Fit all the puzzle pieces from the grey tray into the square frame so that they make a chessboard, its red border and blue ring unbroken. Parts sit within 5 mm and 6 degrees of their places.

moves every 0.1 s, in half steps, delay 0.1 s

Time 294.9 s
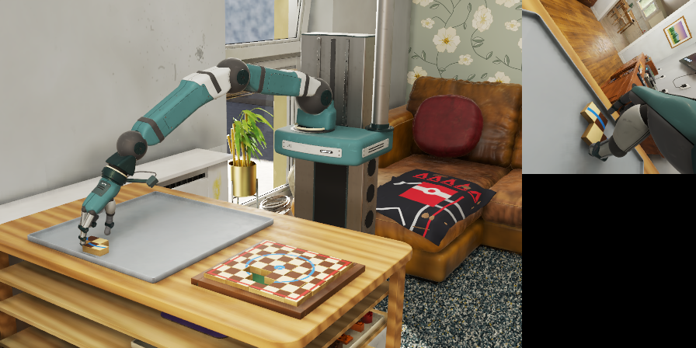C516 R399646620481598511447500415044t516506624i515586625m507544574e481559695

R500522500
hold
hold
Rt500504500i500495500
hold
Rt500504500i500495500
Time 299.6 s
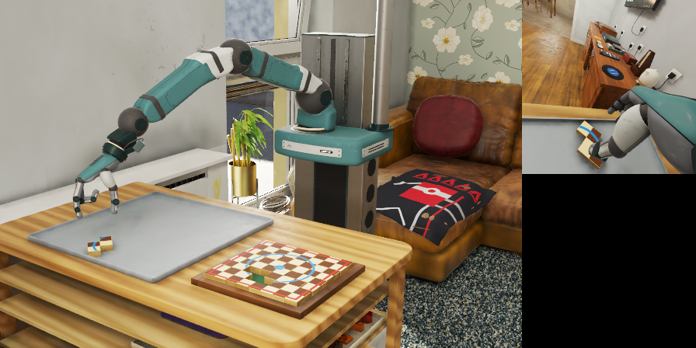C516 R401630620510596475407500463044t515506624i515587625m507543575e483547700

R503574500487516495500
R501560502
R501534502497502500500
hold
hold
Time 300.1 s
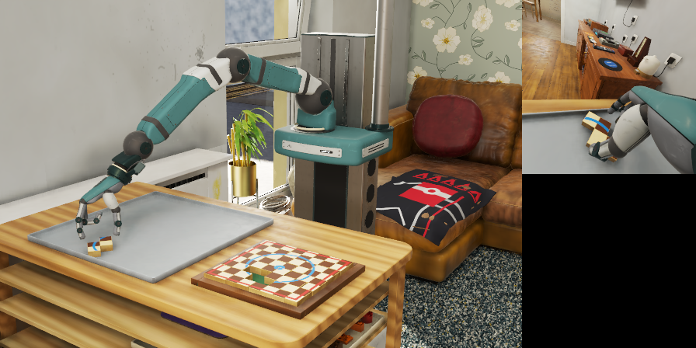C516 R402644620510594467404500472044t515506624i515587625m507543575e481552699

hold
R497512500
R497522500
R500530500
R500530500
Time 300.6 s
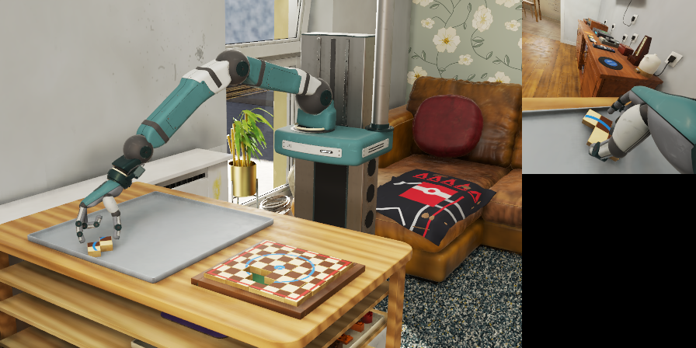C516 R401647620510594466404500473044t515506624i515587625m507543575e480554698

R500522500
hold
hold
hold
Rt500507500i500495500
hold
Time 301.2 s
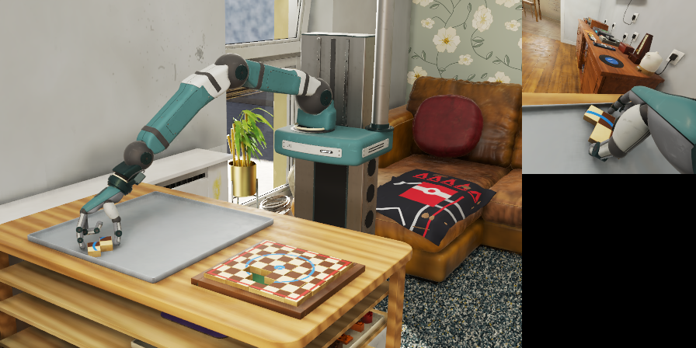C516 R401650620510594466404500473043t515506624i515587625m507543575e480556698

Ri500495500
Rt500500501i500499500
Rt500504500i500495500m500500499
Rt500506500i500493500m500500497
R502502499507492503500
R499502496520476508500t501507500i501493500m500500497
R501502494528464512500m500500497
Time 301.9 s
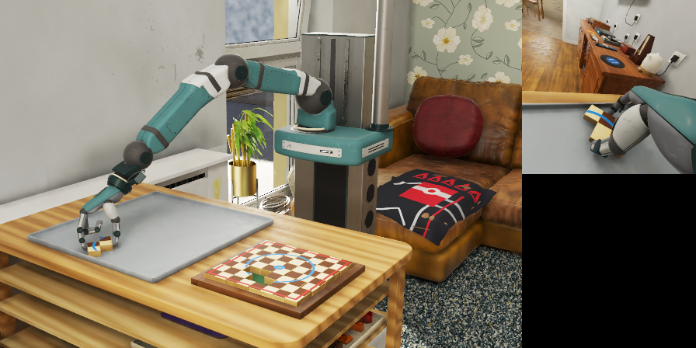C516 R402650620510595470405500469036t515511624i515582626m507543572e480557698

R501502494529460514500t500507499m500500497
R502496496519474509500m500500497
R500482497503498500500
R509462496488516494500m500500497
R526446491481522491500
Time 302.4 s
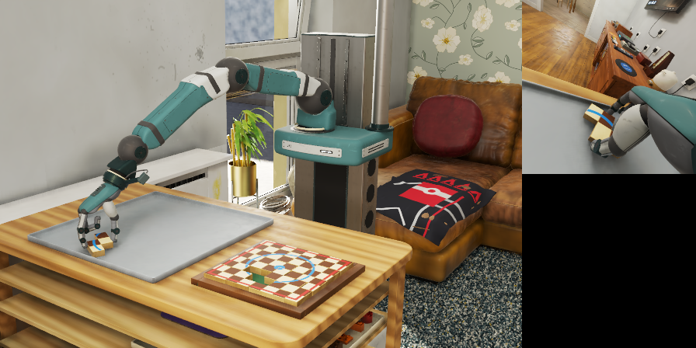C516 R402647619508599485412500452036t515512624i515582626m507543568e480559696

R557448477484514492500
R589462456492498496500m500501498
R614478443499486498500
R623486438500480500500
R625492438500480500500
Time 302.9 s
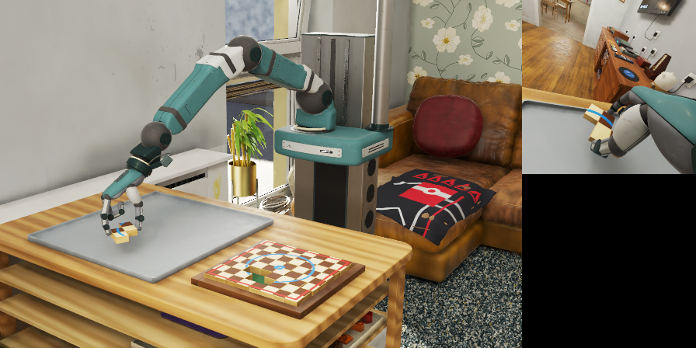C516 R422637610512596477412500453036t515512624i515582626m507544564e489544695

R625496438502478499500
R626498435502478499500
R626498435500478500500
R627502437499478498500
R627504437500478500500
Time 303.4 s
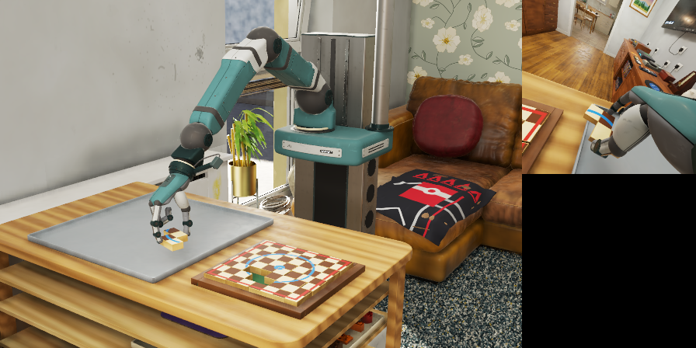C516 R453635594516596479423500437036t515512624i515582626m507544564e502538689

R629508436500478500500
R629512436500478500500
R625516438499478498500
R621520439500480500500
R603526449500482500500
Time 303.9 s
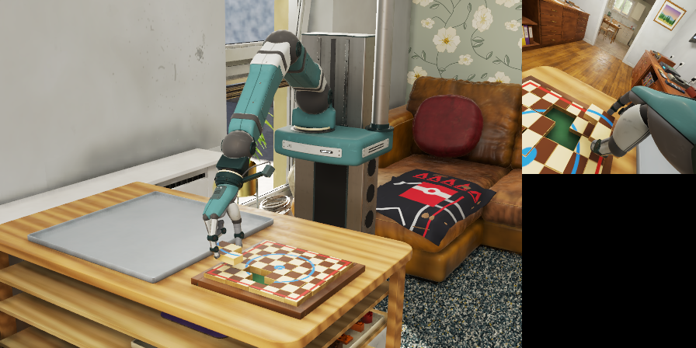C516 R485638579520596483436500423036t515512624i515582626m507544564e514540682

R575530464500488500500
R544526479499494498500
hold
hold
hold
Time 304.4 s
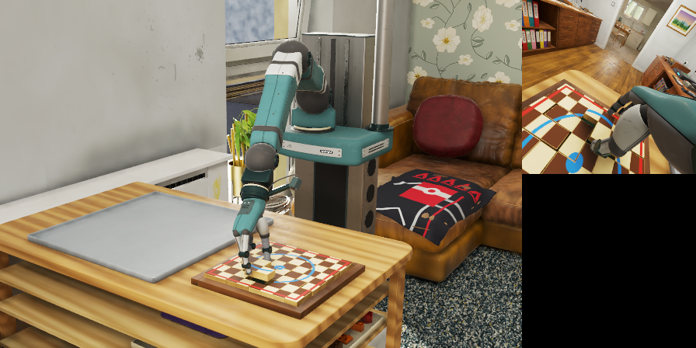C516 R498643572522596485442500418036t515512624i515582626m507544564e521546676

hold
R500504500
R500508500
R500512500
R500514500
R500514500
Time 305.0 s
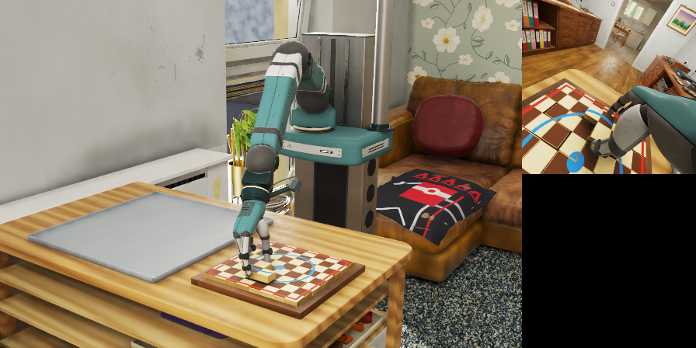C516 R498644572522596485442500418036t515512624i515582626m507544564e521546676

R499512498
R500508497
hold
hold
R502502503
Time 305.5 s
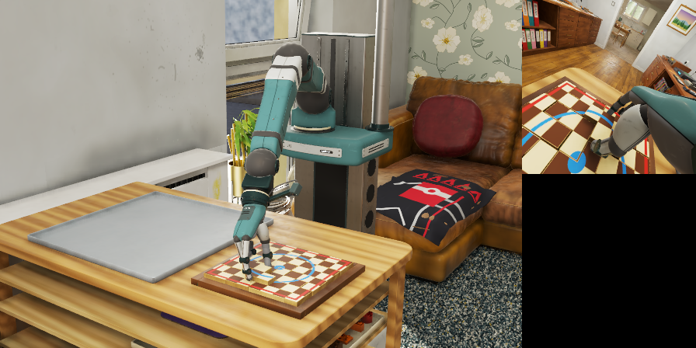C516 R499646572522596485442500418036t515512624i515582626m507544564e520548675

R501502504
R498502504t502507500i500493499
R496502501
R496502498
hold
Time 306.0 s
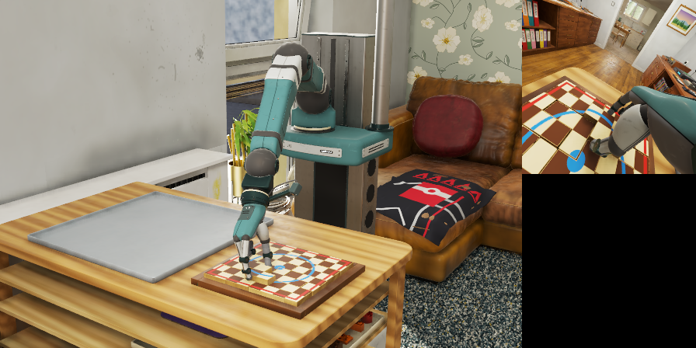C516 R498646572522596485442500418036t517512624i515582625m507544564e520547676

R500502500t499507500i500494500
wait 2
R500502500
hold
Rt500505500i501495500
Rt500502500i500498500
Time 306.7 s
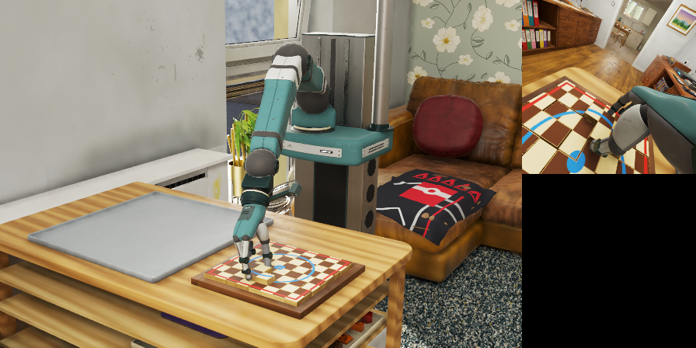C516 R498646572522596485442500418036t516512625i515582625m507544564e520548676

R500500500t500499500i500501500
Rt500497500i500503500
Rt500496500i500504500
Rm500500501
Rm500499505
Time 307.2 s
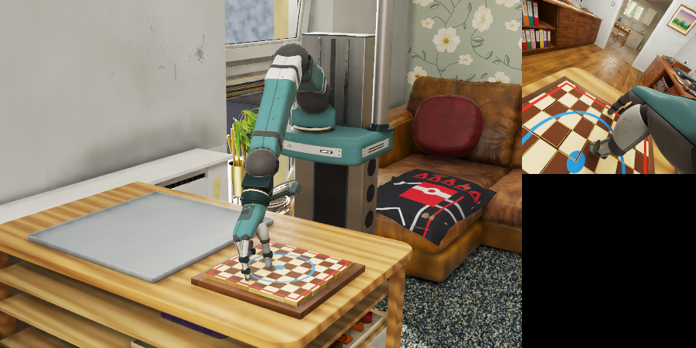C516 R498646572522596485442500418042t516508625i515586626m507544564e520548676

Rm500500506
R500500500t499499500m500500506
R500488500m500500505
R500474500
R500468500m499500502
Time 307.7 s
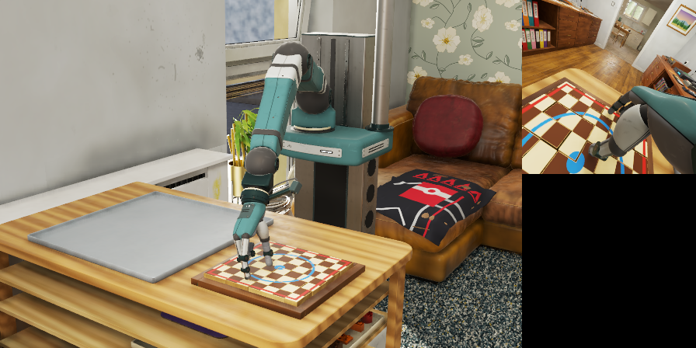C516 R498644572522596485442500418044t515506625i515587626m507544572e520547676

R500470500
R500484500m500500501
hold
hold
R497470510502496503500
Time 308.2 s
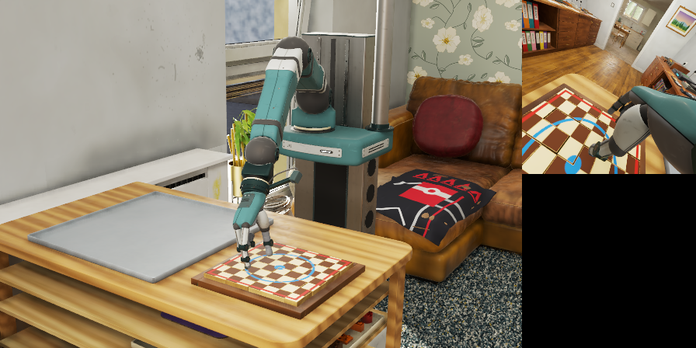C516 R498639572522596485442500418044t515506625i515587626m506544574e521544677

R494434519505492507500
R489402537508484514500
R486392549511476519500
R483390559513472522500
R482398562513470522500
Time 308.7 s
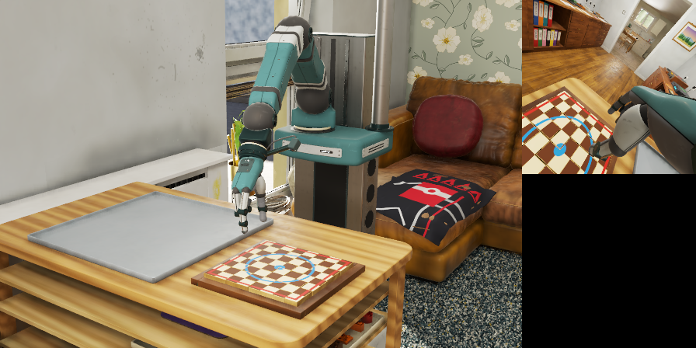C516 R496619580513599492453499412044t515506625i515587626m506544574e522531685

R485420552509474520500
R489446537508480514500
R494474519506490508500
hold
hold
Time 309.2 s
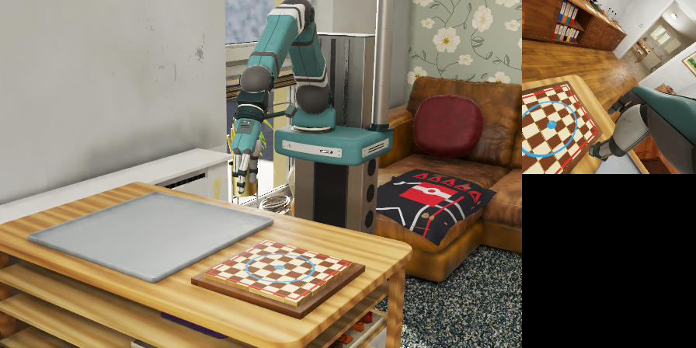C516 R493603590500600500469500405044t515506625i515587626m506544574e524519696

R500502500500500500500
hold
R500502500
hold
hold
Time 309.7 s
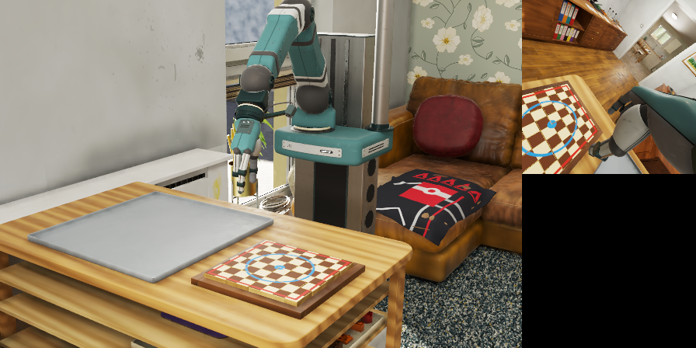C516 R493603590500600500469500405044t515506625i515587626m506544574e524518696

hold
hold
